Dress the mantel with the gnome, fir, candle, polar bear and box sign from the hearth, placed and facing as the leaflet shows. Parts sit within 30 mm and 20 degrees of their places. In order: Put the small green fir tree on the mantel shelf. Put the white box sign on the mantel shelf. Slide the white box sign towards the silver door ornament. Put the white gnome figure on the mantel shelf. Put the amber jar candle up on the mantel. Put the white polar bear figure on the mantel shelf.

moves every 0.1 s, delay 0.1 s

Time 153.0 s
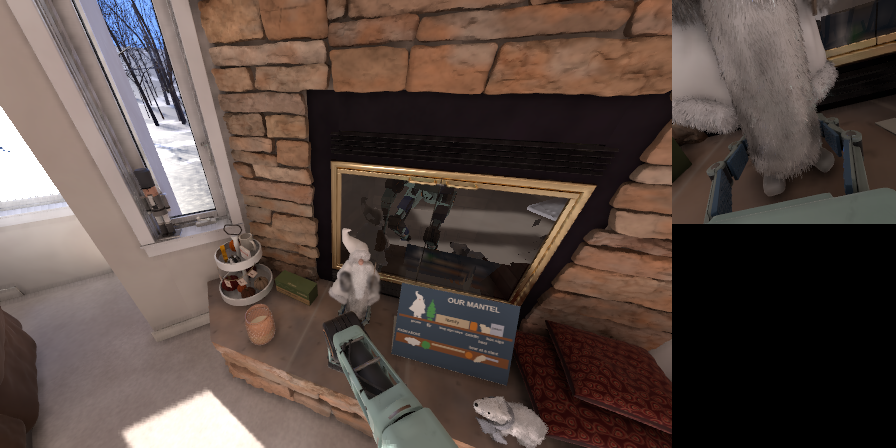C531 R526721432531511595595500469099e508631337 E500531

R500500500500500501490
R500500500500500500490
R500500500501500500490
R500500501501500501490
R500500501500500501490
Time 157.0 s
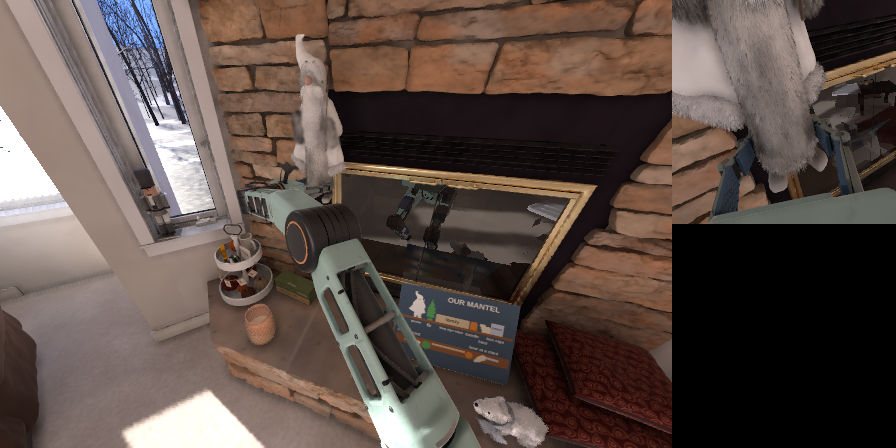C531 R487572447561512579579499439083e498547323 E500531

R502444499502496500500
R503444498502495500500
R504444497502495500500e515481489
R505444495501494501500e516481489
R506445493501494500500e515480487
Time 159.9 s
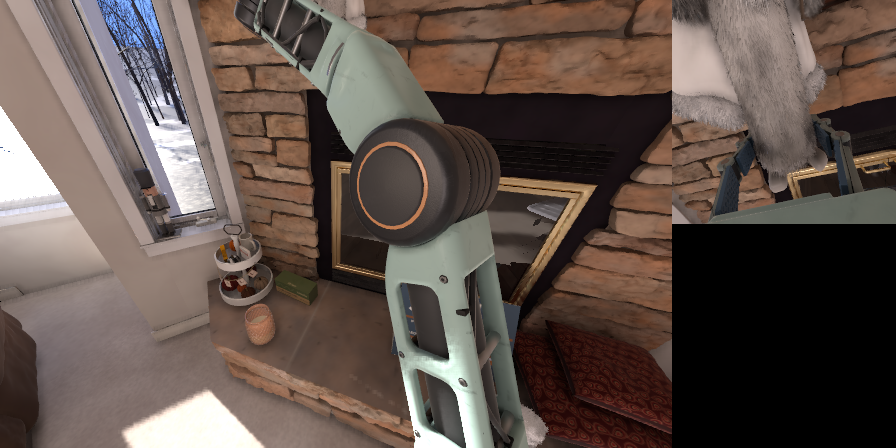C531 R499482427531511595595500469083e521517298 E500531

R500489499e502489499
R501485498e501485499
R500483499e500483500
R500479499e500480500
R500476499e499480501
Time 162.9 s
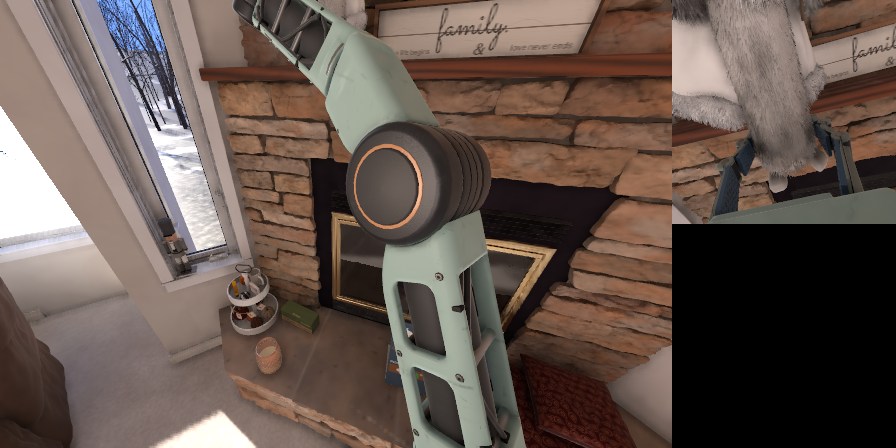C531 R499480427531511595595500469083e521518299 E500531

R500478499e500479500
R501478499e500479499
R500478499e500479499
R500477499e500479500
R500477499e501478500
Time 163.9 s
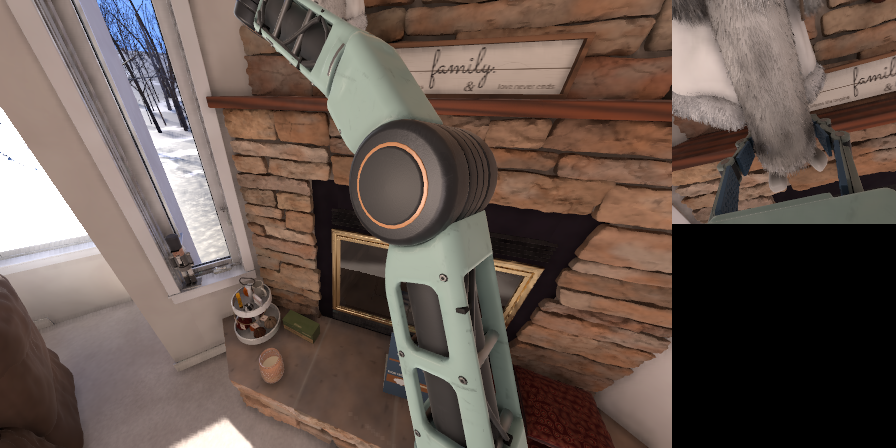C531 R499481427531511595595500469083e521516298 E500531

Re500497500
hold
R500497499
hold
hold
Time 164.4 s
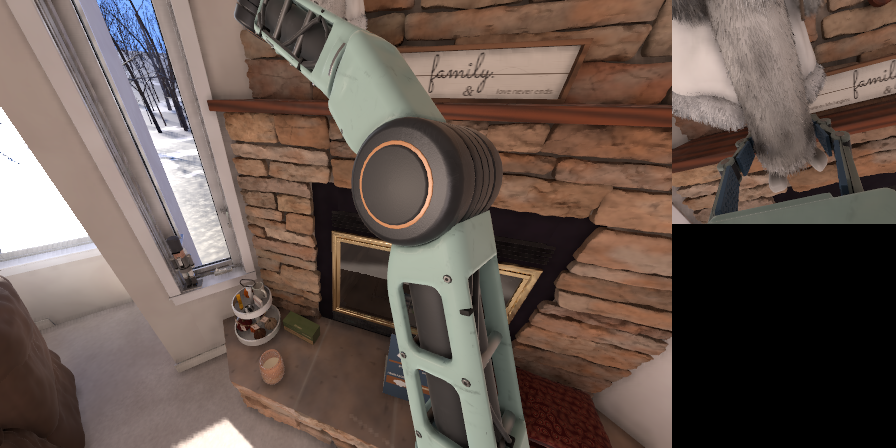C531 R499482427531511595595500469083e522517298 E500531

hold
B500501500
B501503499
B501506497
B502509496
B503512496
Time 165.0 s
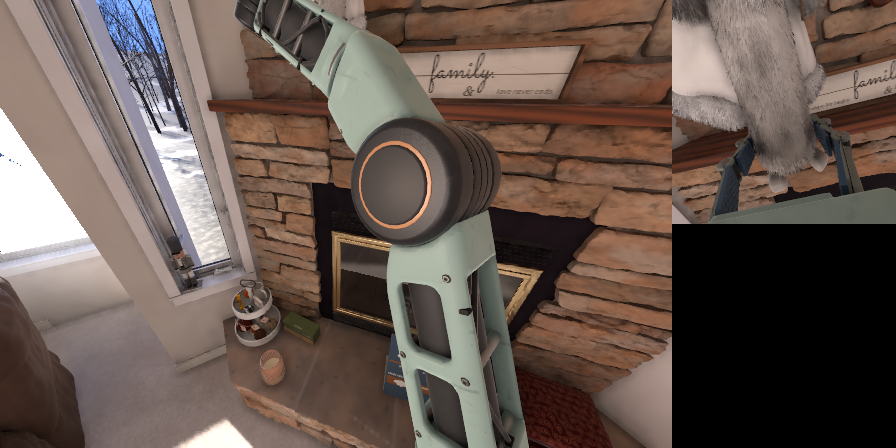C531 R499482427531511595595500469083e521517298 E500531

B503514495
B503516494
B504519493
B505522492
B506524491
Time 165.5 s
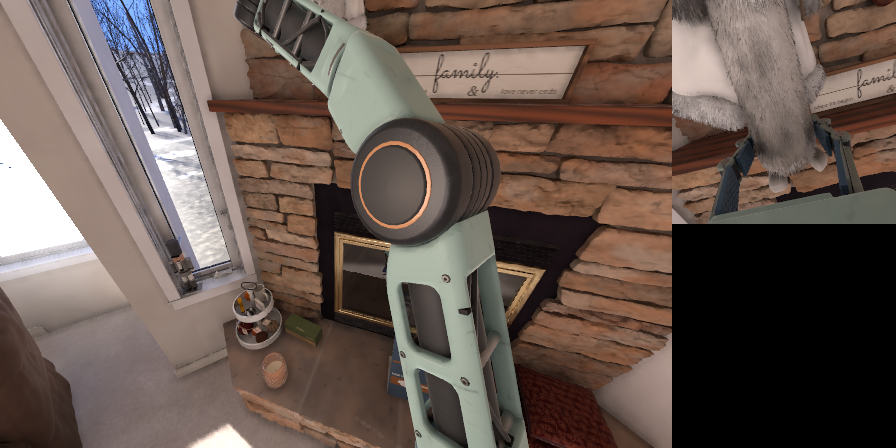C531 R499482427531511595595500469083e521517298 E500531

B506526490
B506527489
B507529489
B507531489
B508534488
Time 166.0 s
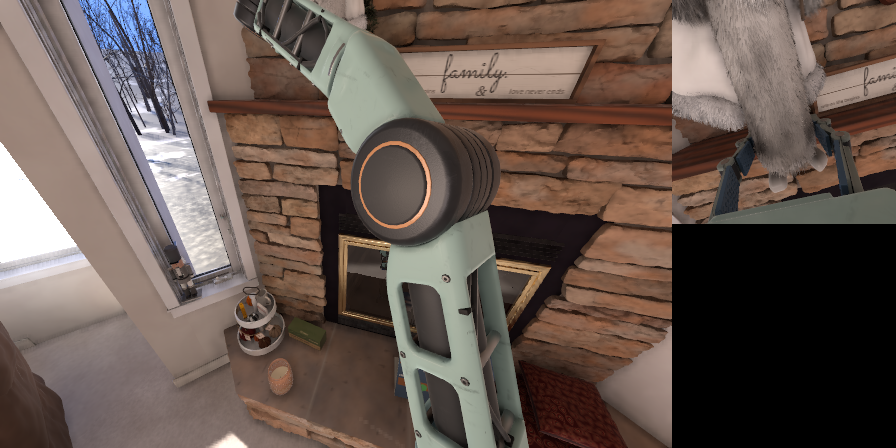C531 R499482427531511595595500469083e521517298 E500531

B508535487
B508536486
B509537485
B509538485
B509539486
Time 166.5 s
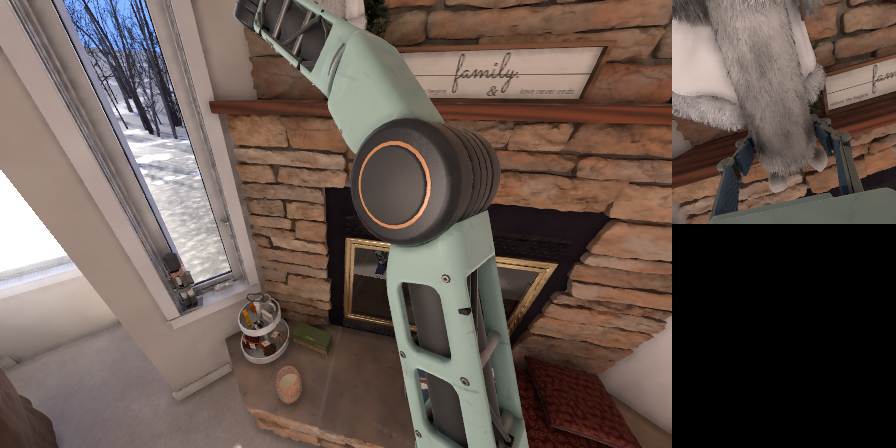C531 R499482427531511595595500469083e521517298 E500531

B509539486
B509539485
B509539485
B509540485
B510540485
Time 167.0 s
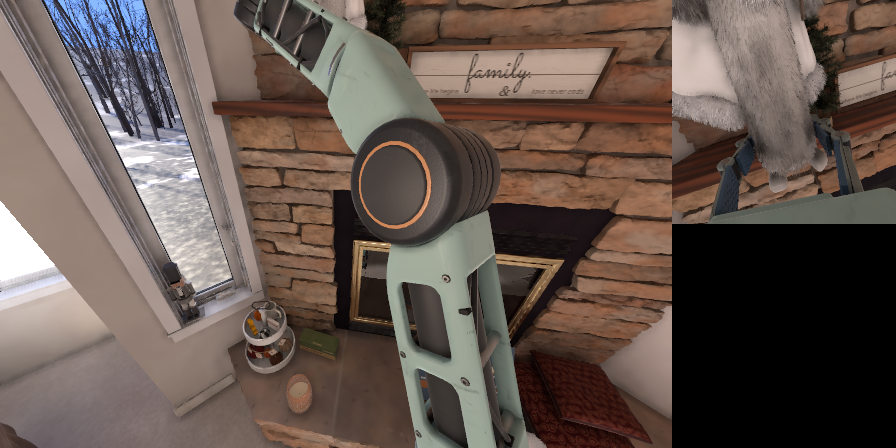C531 R499482427531511595595500469083e521517298 E500531

B509540485
B509539485
B509538485
B509536486
B508536487
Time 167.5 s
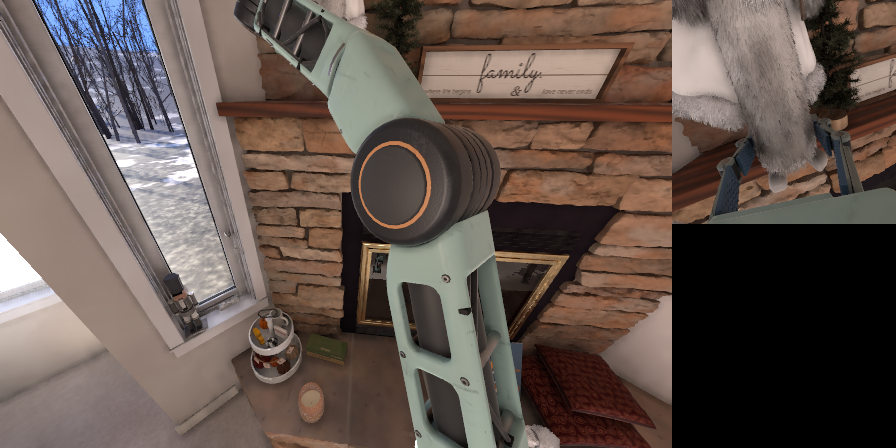C531 R499482427531511595595500469083e522517298 E500531

B508534487
B507533488
B507531488
B507530489
B507528489
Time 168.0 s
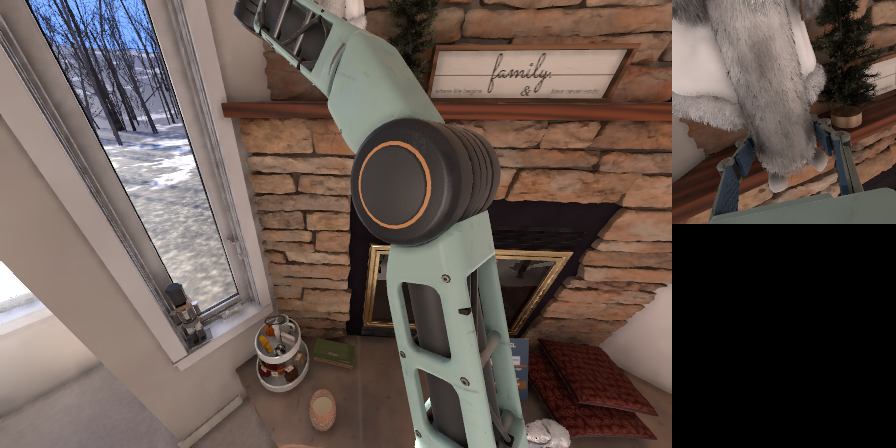C531 R499482427531511595595500469083e521517298 E500531

B506526490
B505523491
B504521492
B504519493
B504516494
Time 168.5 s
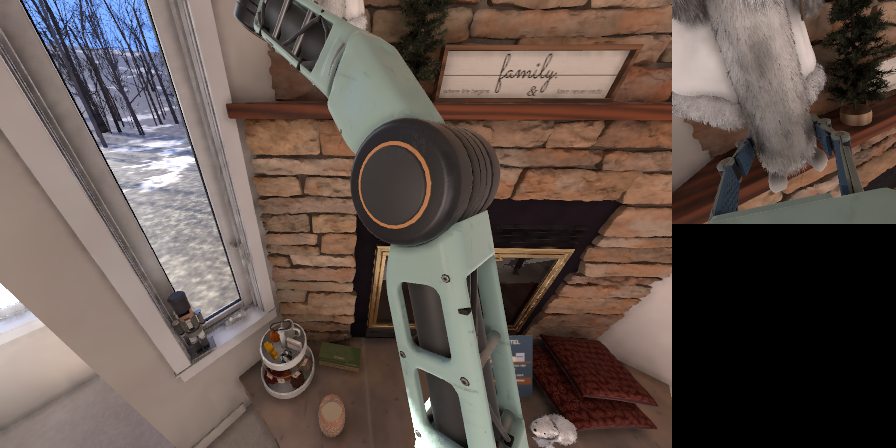C531 R499482427531511595595500469083e521517298 E500531

B503514495
B502511496
B502509497
B502506498
hold
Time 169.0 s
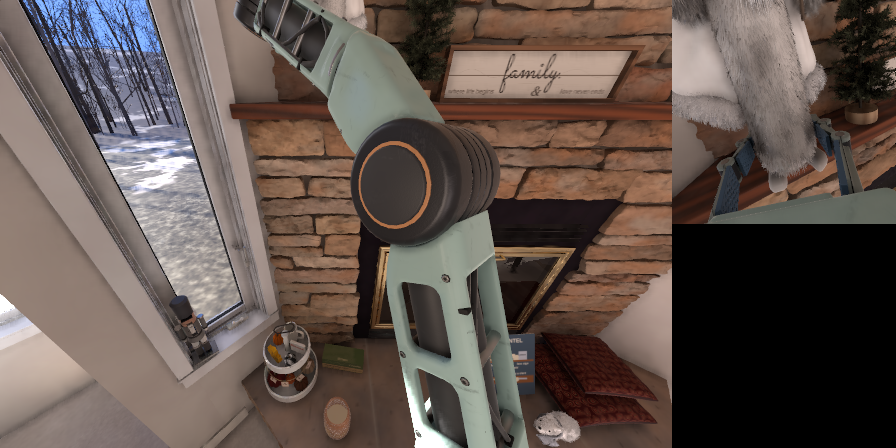C531 R499482427531511595595500469083e521517298 E500531

hold
hold
hold
hold
hold
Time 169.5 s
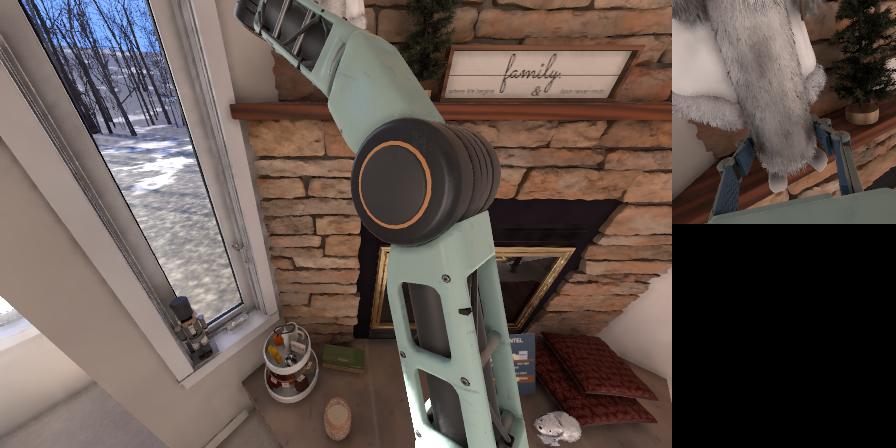C531 R499482427531511595595500469083e521517298 E500531

hold
hold
R504503510500497500500
R507507521500494500500
R511511529500492500500
R511510531501492500500
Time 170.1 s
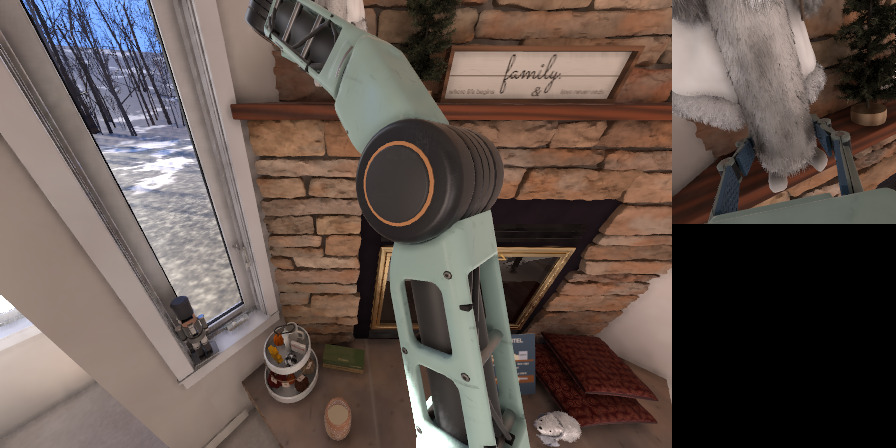C531 R500483430528511595596500472083e523517300 E500531

R510510530501493500500
R508510530501494501500
R506511525501496501500
R504510517501498500500
R501510507
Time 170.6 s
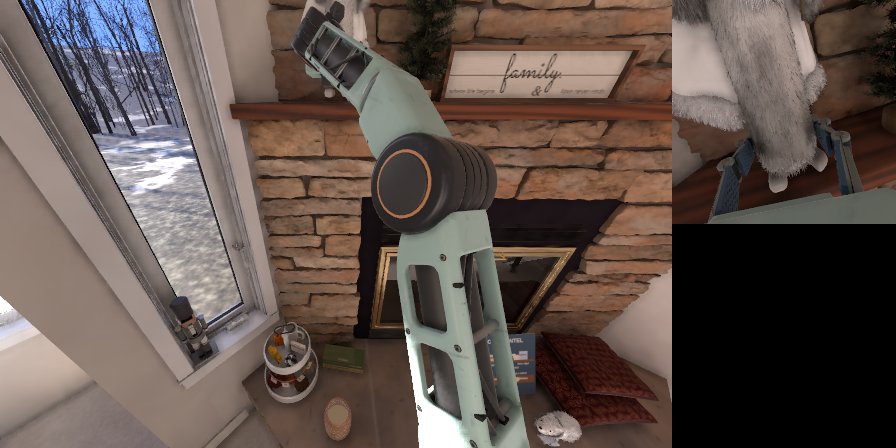C531 R505491448515512598599500485083e527522308 E500531

R501510500
R501506498
hold
hold
hold
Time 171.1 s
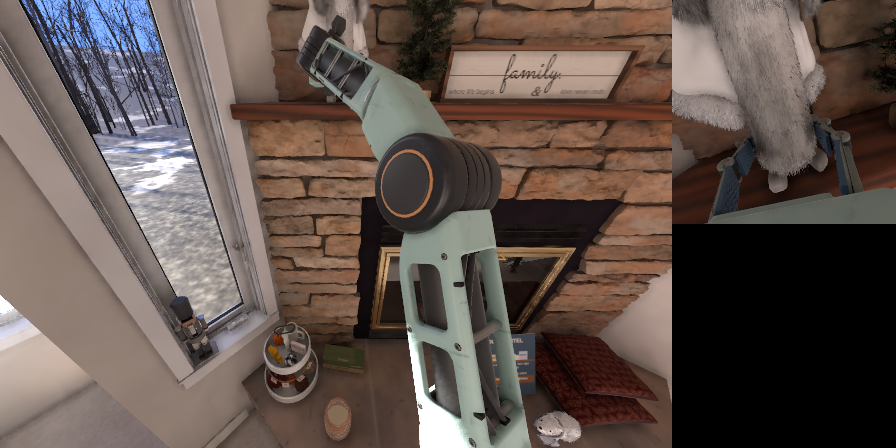C531 R505494450514510599599498486083e528521308 E500531

R501505501500500502540
R501505501499500502540
R501504500499501501540
R500502500500501501540
R499501500500500501529
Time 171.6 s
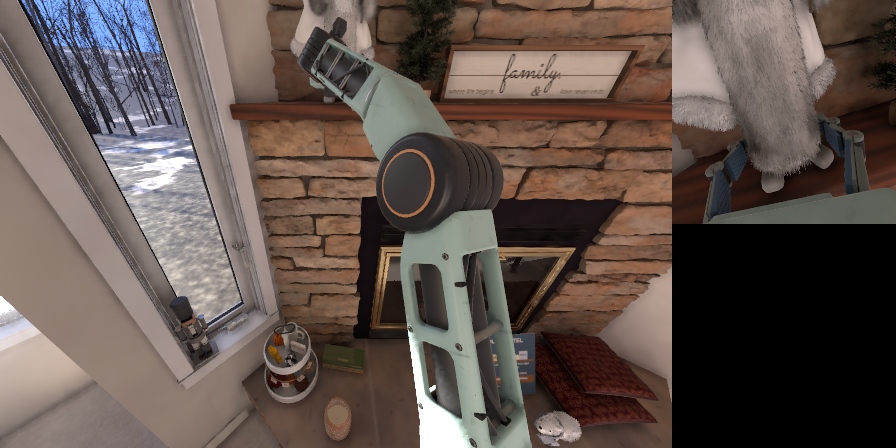C531 R505494450514511598599500486102e528521308 E500531

hold
hold
hold
R500500499
R499499490
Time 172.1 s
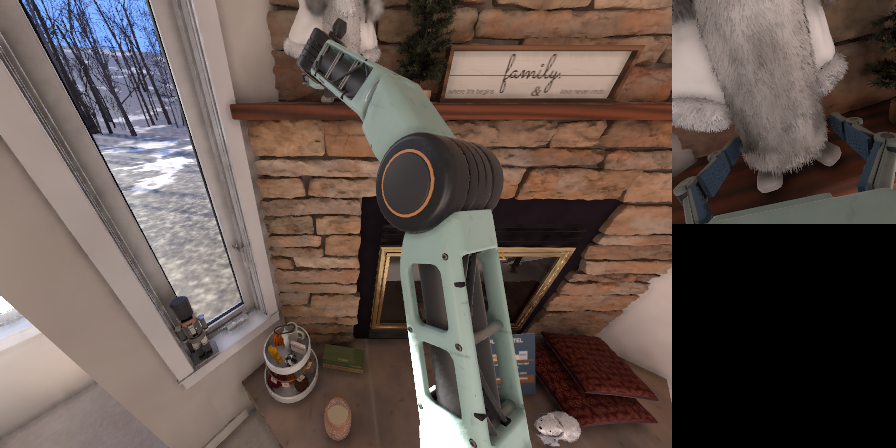C531 R505495450514511598599500486138e528521308 E500531

R498499480500500501500
R497497470
R496498465
R495498463499500501500
R495498463
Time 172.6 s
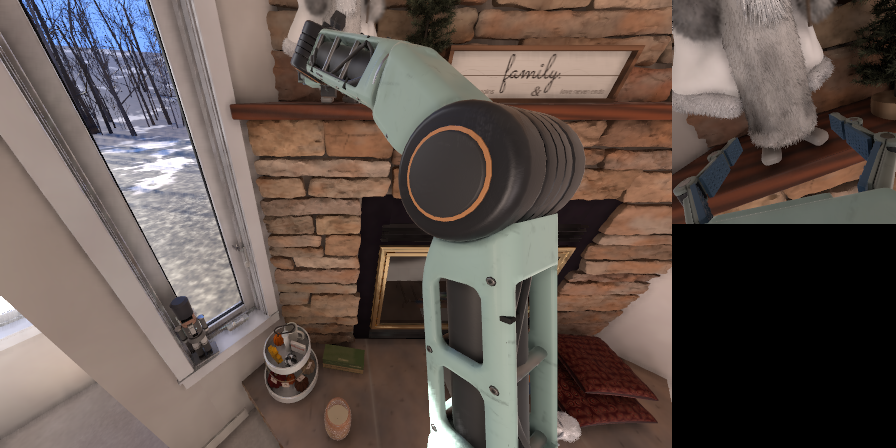C531 R503494437513510599599501486138e531514295 E500531

R496498465
R497499468
R498499474
R499499481
R499500491
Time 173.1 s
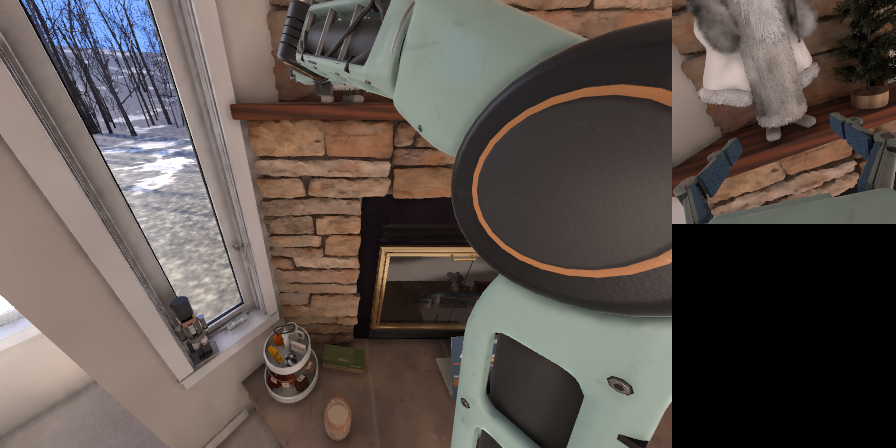C531 R501493419513511599599502487137e532508277 E500531

hold
R500500500499501500500
R500500500
hold
hold
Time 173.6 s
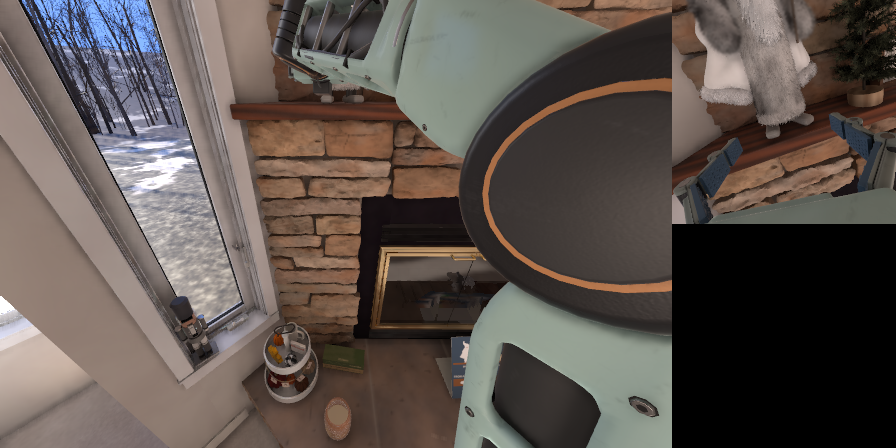C531 R501493418514512598599502486137e533508275 E500531

B499498501
B498494504
B496490507
B495487510
B493483513
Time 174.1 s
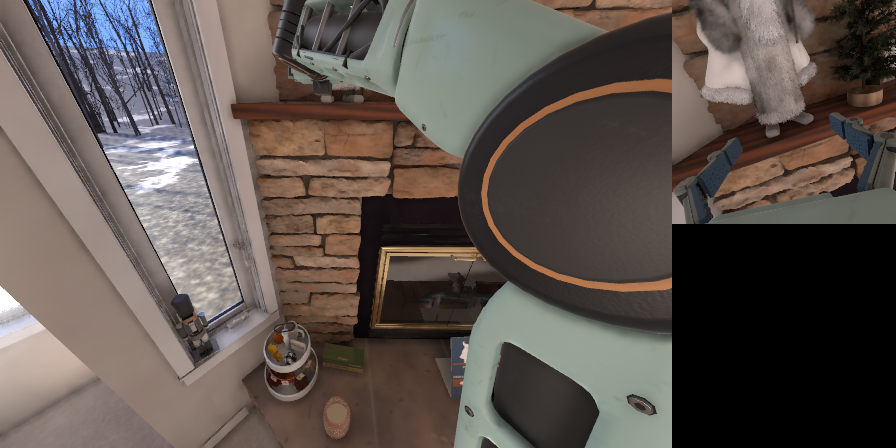C531 R501493418514512598599501485138e532508276 E500531

B492480515
B491476517
B490473520
B488470522
B487468523
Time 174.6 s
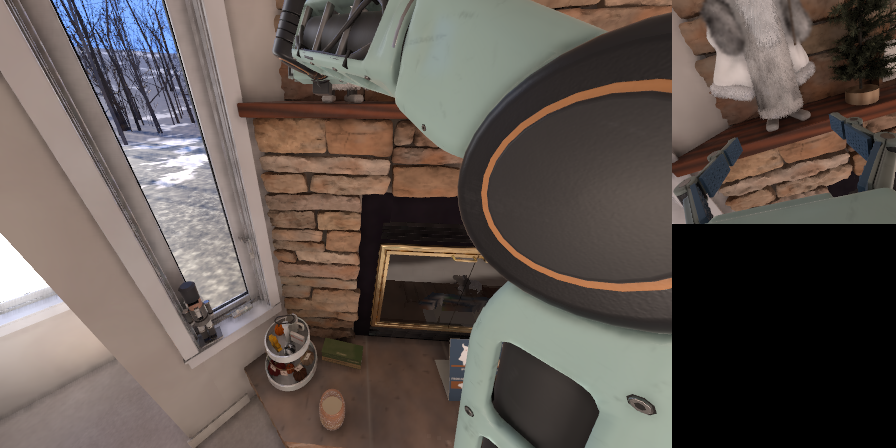C531 R501493418514512598599501485138e531508276 E500531

B487466525
B487464527
B486463528
B485462528
B485461528
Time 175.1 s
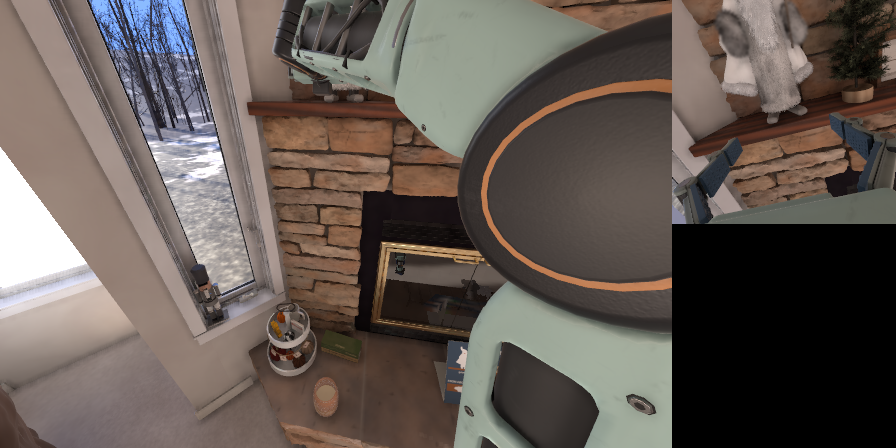C531 R501493418514512598599501485138e531508276 E500531

B486461528
B486462528
B486463528
B486463527
B486465526
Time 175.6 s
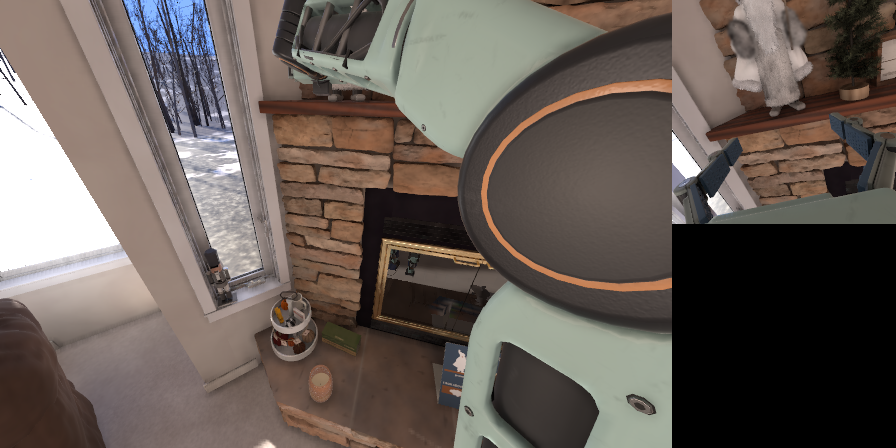C531 R501493418514512598599501485138e531508276 E500531

B487467525
B488469523
B489471521
B490474519
B491477517
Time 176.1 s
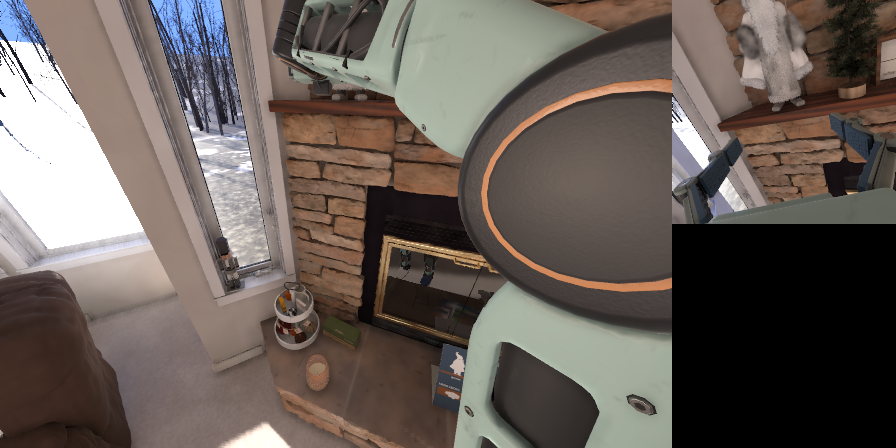C531 R501493418514512598599501485138e532508275 E500531

B492481514
B494484511
B496488509
B497492507
B498496504
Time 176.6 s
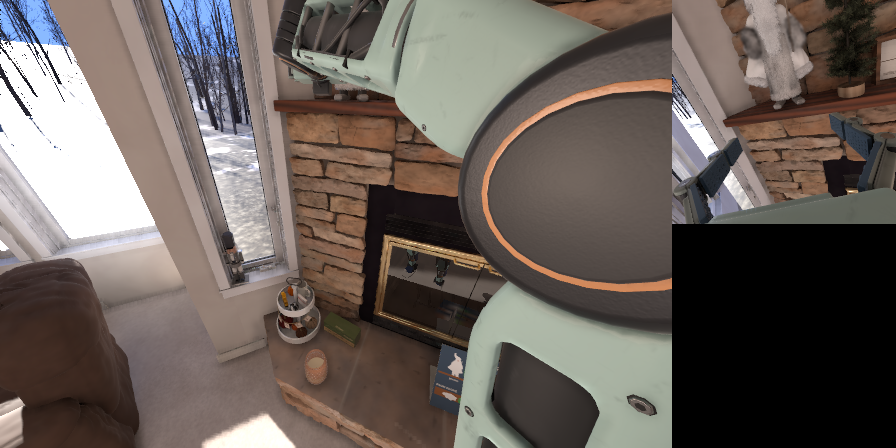C531 R501493418514512598599502486137e532508275 E500531

hold
hold
hold
R500501500
R500503500e500503500
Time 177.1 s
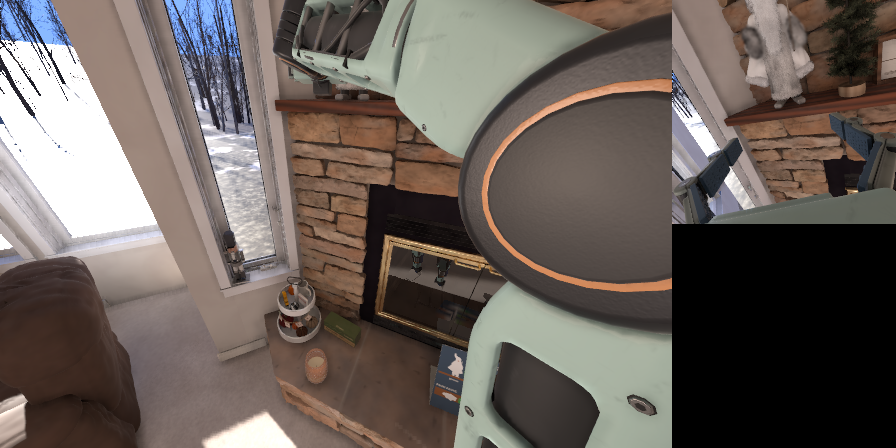C531 R501493418514512598599501486138e533508275 E500531

R500507500e500507500
R500511500e500512500
R500514500e500515500
R500517500e500518500
R500520500e500520500
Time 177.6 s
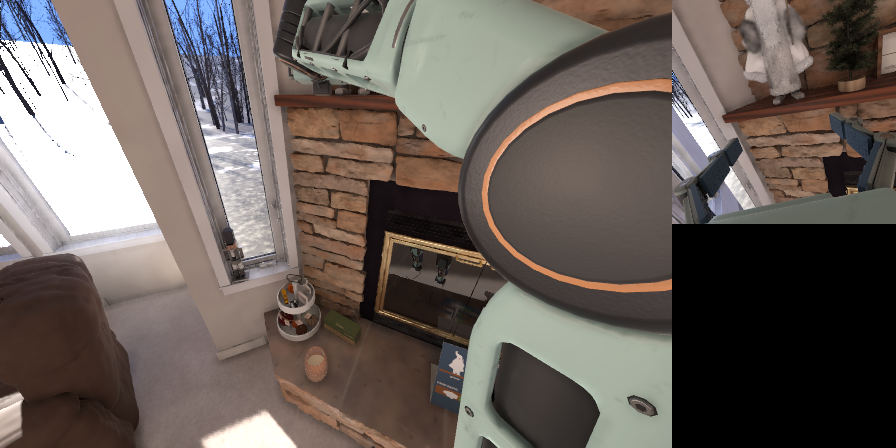C531 R501493418514512598599501486138e533507275 E500531

R500524500e500521499
R500526500e500520498
R500523500e500520499
R500521500e500520500
R500521500e500521500
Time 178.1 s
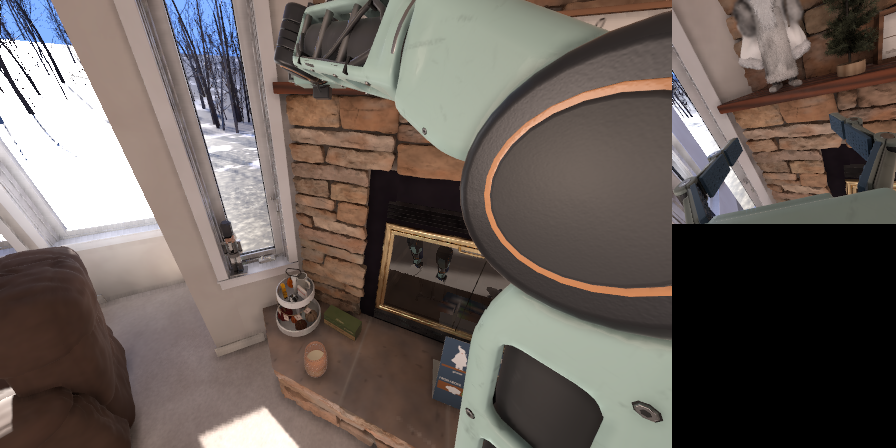C531 R501495418514511598599502486138e533507275 E500531

R500520500e500521500
R500520500e500521500
R500521500e500521500
R500520500e500521500
R500520500e501520500
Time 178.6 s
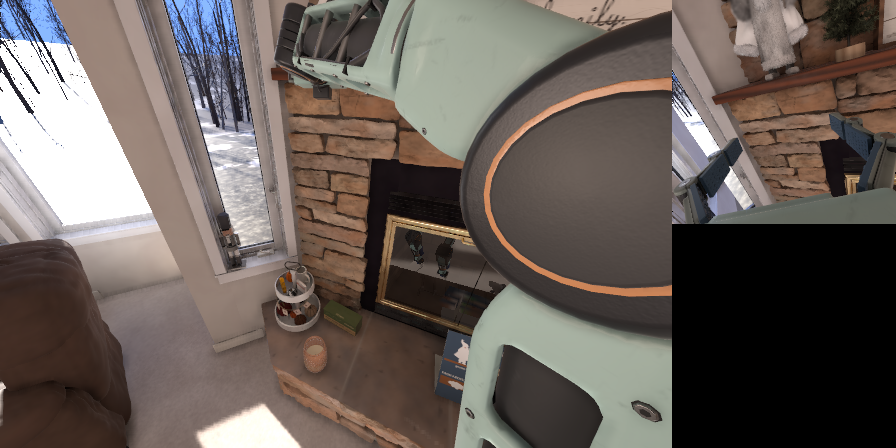C531 R501495418514512598599501486137e532507275 E500531

R500521500e501520500
R501520500e500520500
R500519500e500520500
R500519500e500520500
R500520500e500520500
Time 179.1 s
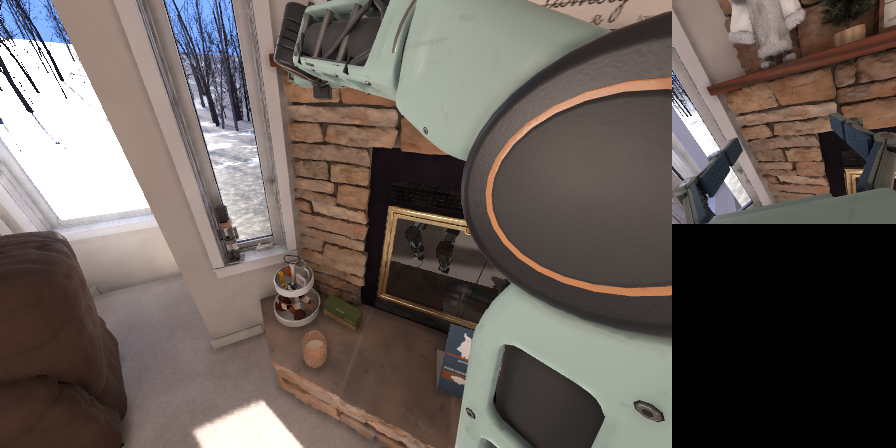C531 R501495418514512598599501486138e533507275 E500531

R499519500e500520500
R500519500e500520500
R500521500e500520500
R500521500e500520500
R500519500e500520500
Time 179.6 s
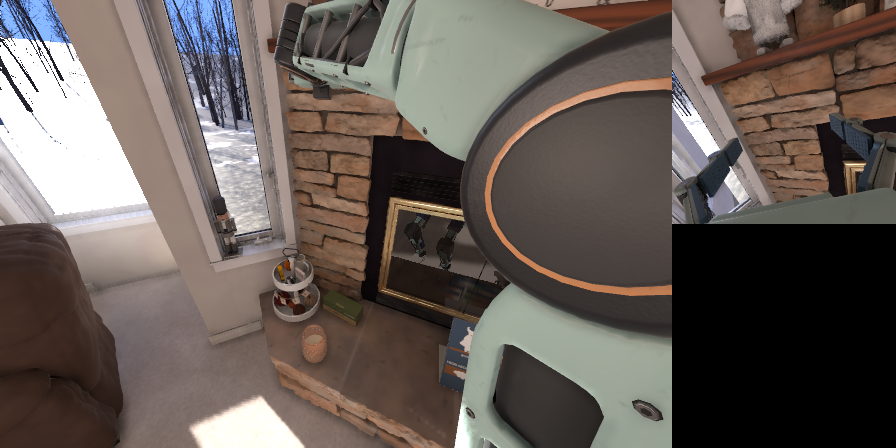C531 R501495418514512598599501486138e533507275 E500531

R500520500e500520500
R500520500e500520500
R500521500e500520500
R500519500e500520500
R500519500e500520500
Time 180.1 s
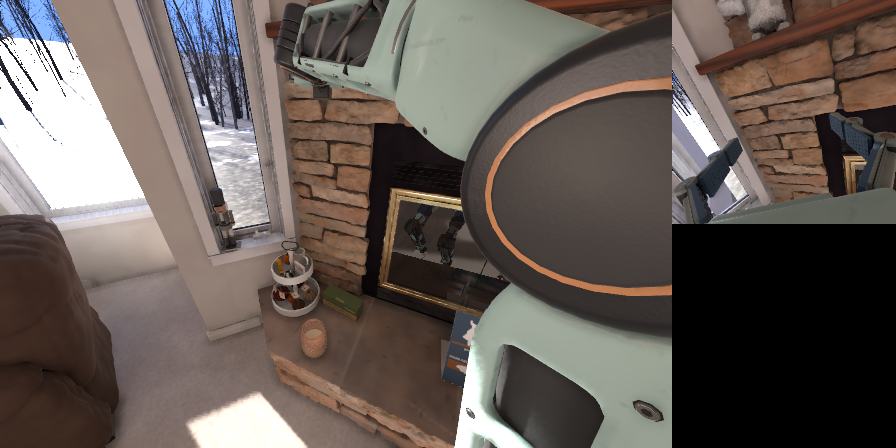C531 R501495418514512598599501486138e533507275 E500531

R500520500e500520500
R500520500e500520500
R500520500e500520500
R500520500e500520500
R501519500e500520500
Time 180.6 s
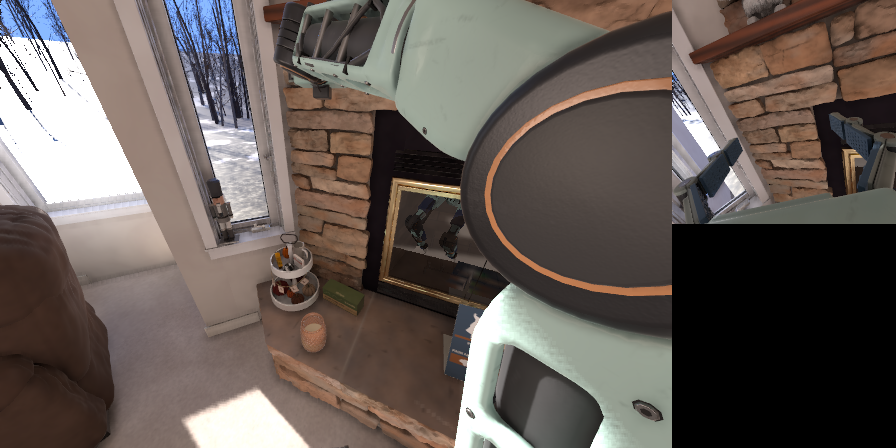C531 R501495418514512598599501486138e533508275 E500531

R500519500e500520500
R500519500e500520500
R500519500e500520500
R500517500e500520501
R500514500e500520502
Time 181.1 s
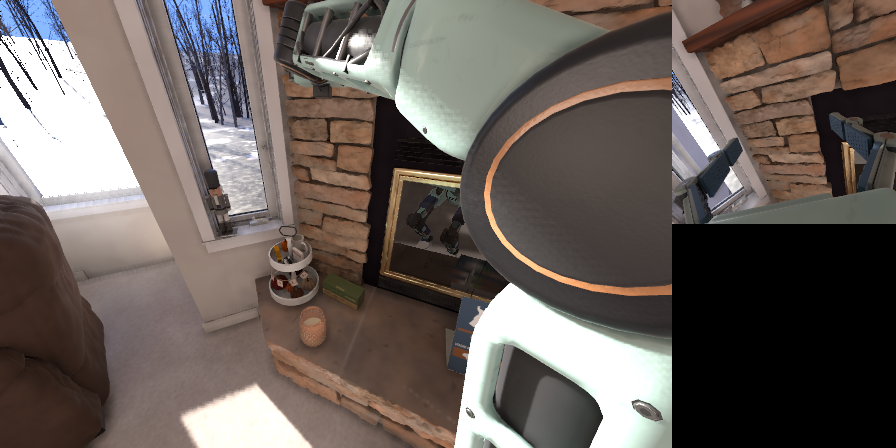C531 R501494418514512598599501486138e533507275 E500531

R500510500e500514501
R500506500e500507500
hold
hold
R499503500
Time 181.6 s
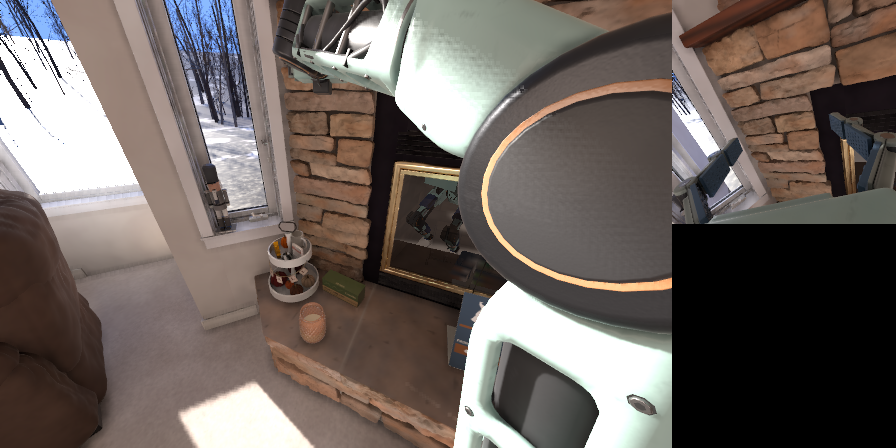C531 R501493418514512598599502486137e533508275 E500531

R497513502500501499500
R494526504499502499500
R492539506499503499500
R491547506499503499500
R490553506499502500500
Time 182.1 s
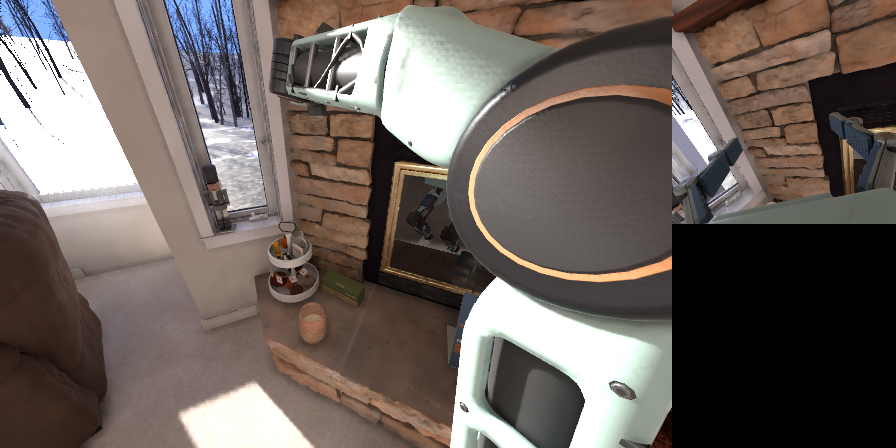C531 R498506420517512598598500482138e532508277 E500531

R491555505499502500500
R493556504
R493555503
R495555501
R496556500500500500500
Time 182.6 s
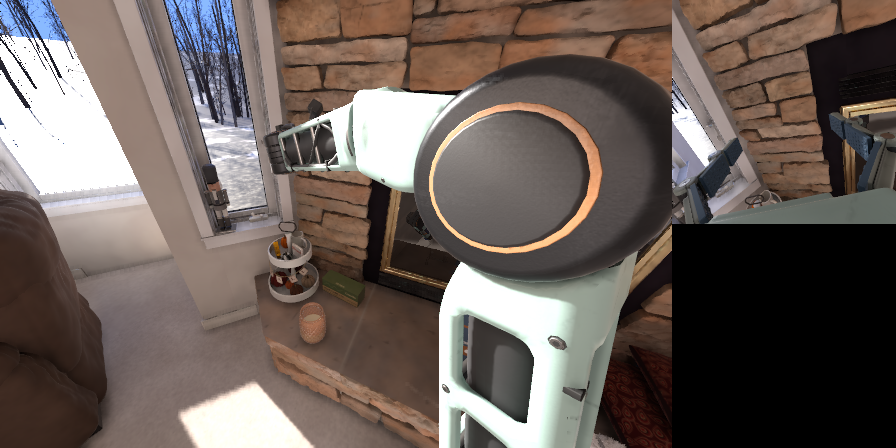C531 R494535422519512597598500481138e529510282 E500531

R496555499500499500500
R496555498500498500500
R498555497500498500500
R498555496501498500500
R499555495501497500500
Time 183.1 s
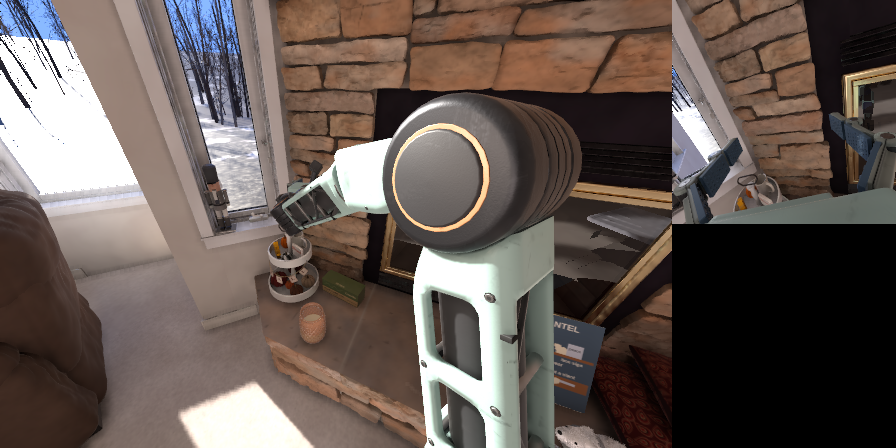C531 R492562421517511598599500483138e527513291 E500531

R499555495501497500500e497513527
R500553494501497499500
R499555493500497499500
R498554492501496500500
R499553491501496500500
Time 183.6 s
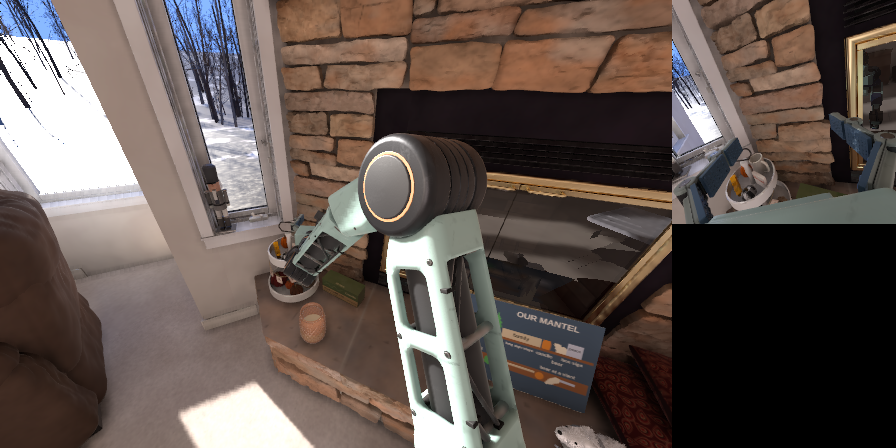C531 R491592418511509599599500489137e523521306 E500531

R499554490501497499500
R499554490501497499500
R498553490501497500500
R498552488501497500500e491538532
R497554487501497500500
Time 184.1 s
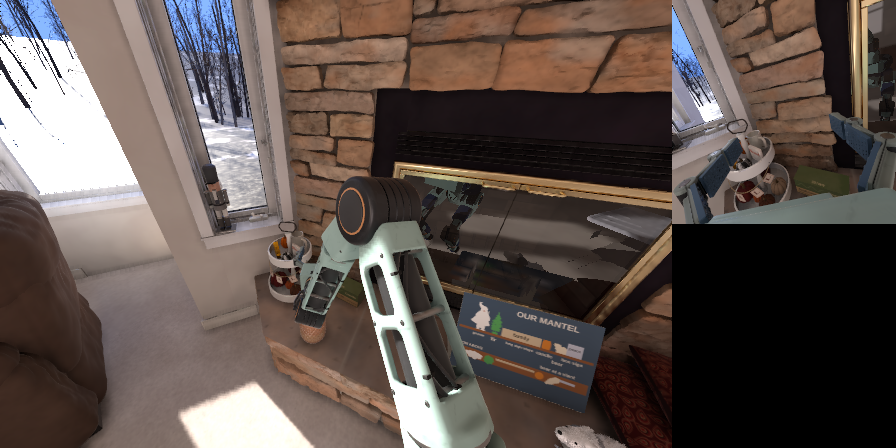C531 R490624413504506600600500496138e517537323 E500531

R498554487500497500500
R496552487500497499500
R496552486e478547517
R494552486501499500500e463546507
R494551485e452546497
